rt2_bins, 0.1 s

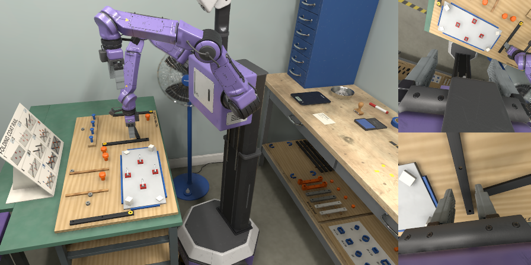R 417 -259 72, 0 0 -100, -22 -97 0, 38. L 520 74 529, 0 0 -100, 0 -100 0, 94. Base. Camera 726 1166 1001, -37 -75 -54, -90 44 2

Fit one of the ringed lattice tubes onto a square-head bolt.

0 128 128 128 128 128 128 152 128 128 128 128 128 128 0 128 128 128
